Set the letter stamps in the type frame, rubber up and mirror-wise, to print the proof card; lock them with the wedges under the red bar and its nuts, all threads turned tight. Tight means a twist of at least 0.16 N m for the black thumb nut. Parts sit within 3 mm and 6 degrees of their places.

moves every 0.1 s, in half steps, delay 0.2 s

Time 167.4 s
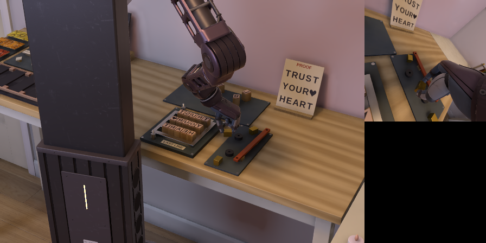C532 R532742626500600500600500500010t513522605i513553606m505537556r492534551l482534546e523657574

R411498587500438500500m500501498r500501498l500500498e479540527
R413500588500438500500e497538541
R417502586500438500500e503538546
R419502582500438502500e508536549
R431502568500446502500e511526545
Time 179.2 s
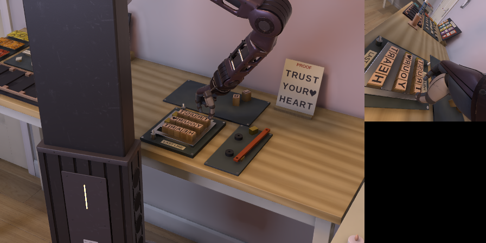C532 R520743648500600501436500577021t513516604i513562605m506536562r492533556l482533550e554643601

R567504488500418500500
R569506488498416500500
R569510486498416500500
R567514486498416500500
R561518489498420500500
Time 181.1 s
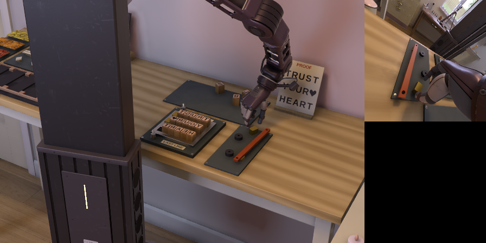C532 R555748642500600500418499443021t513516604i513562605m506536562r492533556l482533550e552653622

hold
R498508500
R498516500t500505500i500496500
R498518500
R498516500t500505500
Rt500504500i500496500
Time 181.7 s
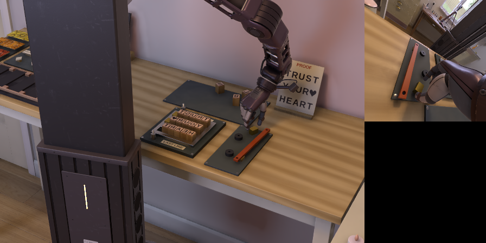C532 R555750641500600500418499443020t513517604i513562605m506536562r492533556l482533550e551655623

Rt500504500i500496500
Rt500504500
Rt499500500i500501500
Rt500504499i501495499m500500499r500500499l501500499
Rt501509497i502490497m500500498r500500498l501500498
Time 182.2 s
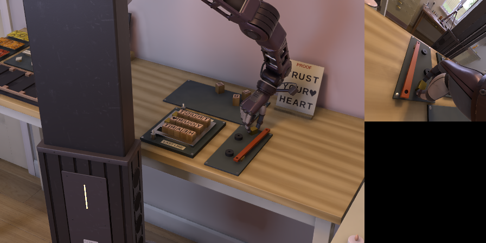C532 R555752641500600500418499443011t513523605i513557605m506536562r492533556l482533550e550657624

R498498500t502513496i502487496m500500497r500500497
R498488500t501512496m500500497l501500498
R496476500t501513497i501488497m500500497r500500498l501500498
R486458502502496500500t501512497m500500497r500500498l501500498
R472446501500494500500r500500498l500500498
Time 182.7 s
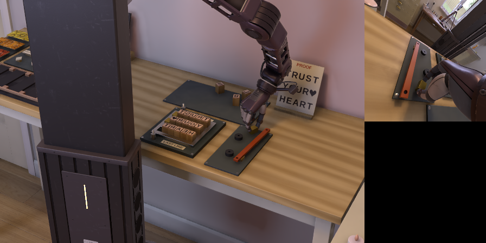C532 R555750641500600499418499443009t513524604i514555605m506536559r492533553l483533548e551656623

R450452500500492500500m500500497r500500498l500500498
R428466502500488500500
R402482505500484500500m500500497r500500498l500500498
R386494505500482500500
R378498504500482502500
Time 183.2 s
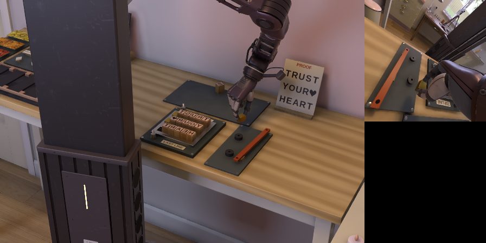C532 R542740642501600500423501436009t513524604i513555605m506536555r492533550l482533545e556646617

R376500504498482502500m500501499r500501499l500501499
R376500504498482500500
R376500506500482500500e471548529
R378498506500482502500e471544548
R388498507500482502500r500501499l500501499e471538562
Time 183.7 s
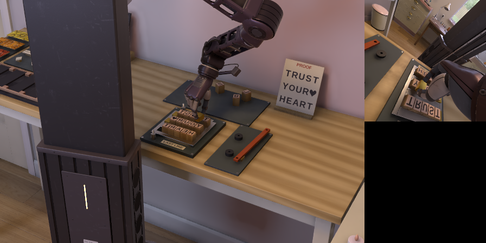C532 R510740643500600500435500424010t513524604i513555605m506537553r492534548l482534544e552654620

R406500505500484500500e471534560
R428506504500488500500e471528550
R452518501500492500500e474522539
R474530501500494500500r499501499l500501500e479518525
R488530501
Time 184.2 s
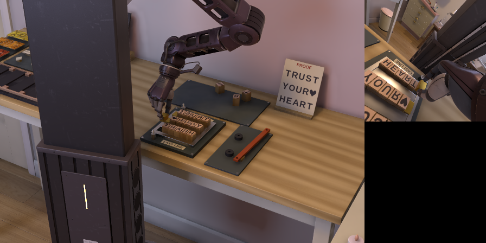C532 R485741644500600500446500416010t513524604i513555605m506537553r492535548l482535543e544664634

R496524500
hold
R498504500
hold
hold
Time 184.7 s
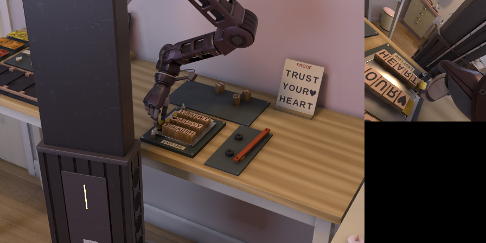C532 R483747644500600500448500415010t513524604i513555605m506537553r491536547l481536543e540668637

hold
R502502500498502502500
R504508500498504504500
R502510500
R500510500500502500500
R500508500
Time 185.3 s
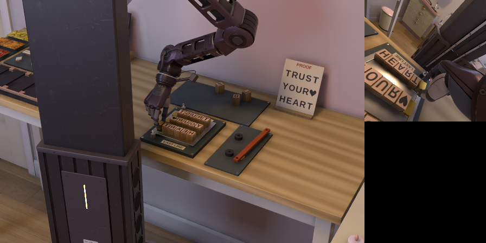C532 R483748644499600500447499415010t513524604i513555605m506537553r491536547l481536543e540668637

R500506500
R498504500
R498504500t501509498i501491498
Rt500503499i500497499
R498502500t500499500i500501500
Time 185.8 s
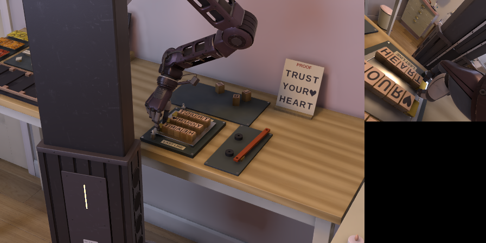C532 R484750644498600500446499416010t513524604i513556605m506537553r491536547l481536543e539668636

Rt500497500i500503500
Rt500496500i500504500
Rt500497500
Rt500497500i500501500m500499503r500500501l500499502
Rm500500505r500499503
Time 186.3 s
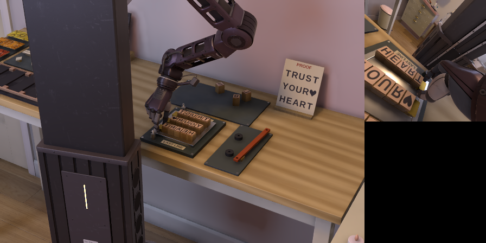C532 R484750644498600500446499416014t513521604i513559605m506537553r491536547l481536543e539668636

Rm500499506r500499506l501498504
R500496500t500499500i500501500m500500505r500499505l501498504
R500488500i500501500m500500504l501499504
R498478500m500500503r500500502l500499503
R496466500r500500502
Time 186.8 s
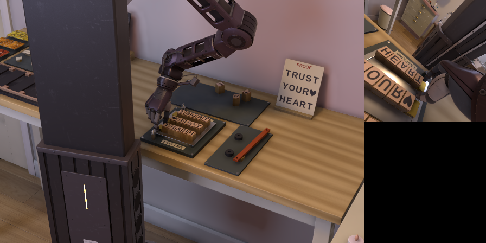C532 R484750644498600500446499416017t513519604i513560605m506536559r491534552l482533546e539668636

R498464502
R500472502l501500501
R498484500r500500501
R498492500
hold
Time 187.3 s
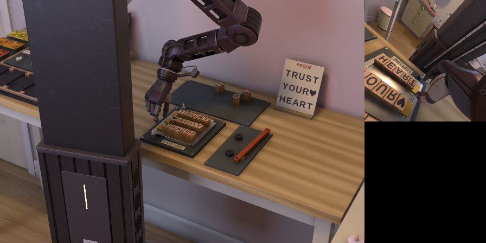C532 R484742644498600500446499416018t512518604i513561605m506536562r491534555l482532550e542665636

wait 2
Rt500499500i500501500m499500501
Rt500493501i501508501m499501510
Rt500483501i503518501m498510528
Rt500476500i505521500m498535540
Rt500478498i505518499m500547533
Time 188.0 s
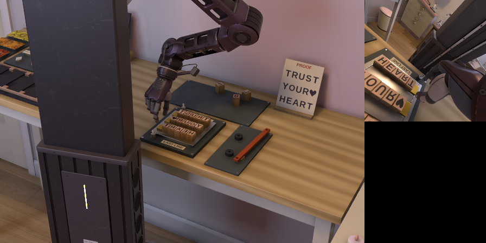C532 R484741644498600500446499416020t512517605i513563606m505536564r491534555l482532550e543665636

Ri505512498m502543516
Rm502526502
hold
hold
hold
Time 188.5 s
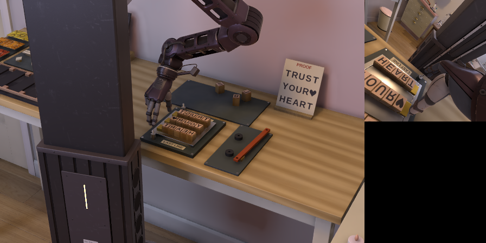C532 R484741644498600500446499416081t512491604i520588605m505586606r491534555l482532550e543665636

R506500497500506500500t500516501i500488501m500488500
R515500494500514500500
R523500489500520500500i500488500m500488500
R531500486500526498500t500511500i500490500m500488500
R540500483500534498500t500513500i500489500m500488500
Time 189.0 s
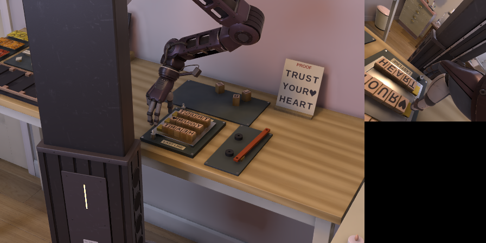C532 R485741643498600500442499419066t512501605i520579606m505581605r491534555l482532550e544664634

R550500480500542500500t500514500i500489500m500488500
R561500473500548500500i500489500m500488500
R569500472500550500500t500503500i500495500m500495500
R573500470500550500500t500502500i500495500m500495500
R577498469500552500500t500502499i500497499m500499499
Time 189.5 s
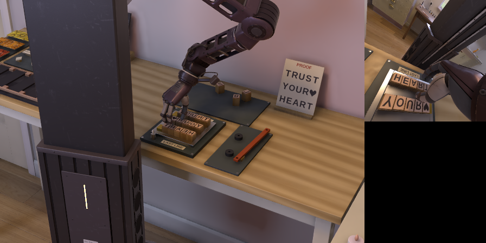C532 R498742638499600500418499443032t512519605i520563606m505564605r491534555l482532550e552654622

R577498469500552500500t501508498i499495499m500496499r500500498l500501499
R577500469500552498500t500502500i500498500m500499500r500499500l500501500
R577502469500552498500t501505499i500497500m500497500r500500499l500500499
R577504469500552498500t500496501i500501500m500500501r500500501l500500501
R575506469500552500500
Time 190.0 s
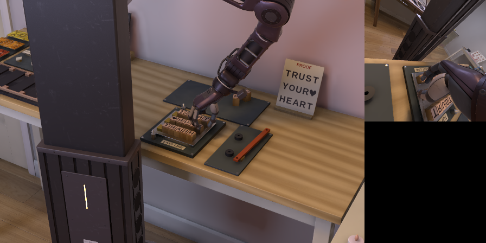C532 R518741630499600500401499487021t513524603i520557605m505558605r491534554l482533549e558640610

R571510472500552500500
R566516476500550500500
R554520482500544498500
R543518485500538498500
R533516486500530500500
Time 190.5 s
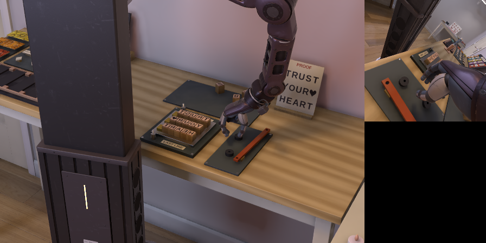C532 R539744621499600500406500534025t513521604i520558605m505558605r491534555l482533550e557636603

R525514491500524500500
R517510494500518498500
R508506497
R500502500500502500500
hold
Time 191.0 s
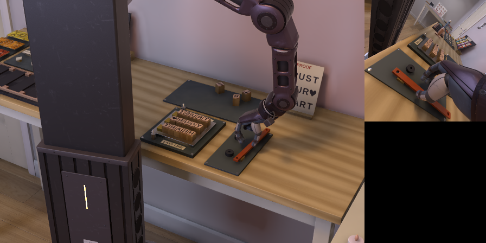C532 R548748618500600500418500557025t513521604i520558605m505558605r491534555l482533550e554641600

R498498502
R498500502
R498508502
R498518504
R498520502
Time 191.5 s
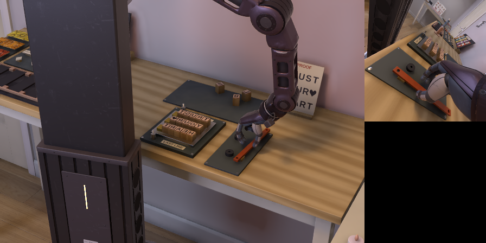C532 R548749618500600500419500558025t513521604i520558605m505558605r491534555l482533550e554641600

R500516502
R498508502
R498502502
hold
Rt500505500i500496500m500495500
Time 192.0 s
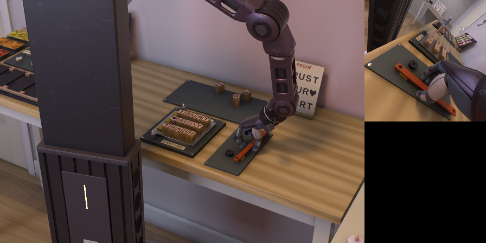C532 R548753618500600500419500558025t513521604i520558605m505558605r491534555l482533550e552646600

hold
Rt500505500m500494500
Rt500504500i500496500m500494500
Rt500504500i500496500m500494500
Rt500504500i500496500m500499499
Rt500499500i500496500m500500499
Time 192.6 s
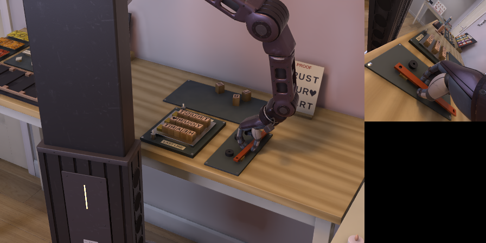C532 R549753618500600500419500558014t513526605i520553605m505552606r491534555l482533550e552646600

Rt500503499i501500500m500497499
Rt500508497i500498499m500494498r500500499l500500499
Rt501515495i499496498m500492497r500500497l500500498
Rt501516495i498494498m500492497l501500498
Rl501500498
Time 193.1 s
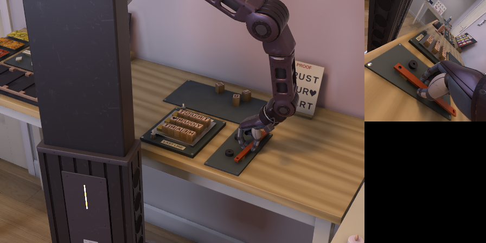C532 R549753618500600500419500558012t513526605i520551605m505550606r491534555l482533550e552646600

Rm499491497r500500498l501500498
Ri499493498m499491496r500500498
Rr500500498l500500498
R498498500
R498486500r500500498l500500498
